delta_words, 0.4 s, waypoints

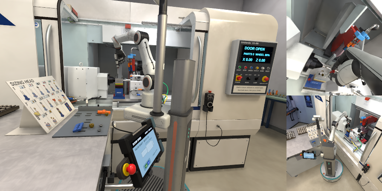R -284 0 1600, -1 100 1, 11 -1 99, 1, tips 21 50 176, 23 81 178, 9 64 89, -14 60 80, -31 60 72. Base. Camera 1273, 1 20 98, 100 -4 0

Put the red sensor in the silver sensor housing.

R left 1 down 28 away 21 tipaway 1 close 1t501507498i501493498m500499500r500500501l501500500 B500500500
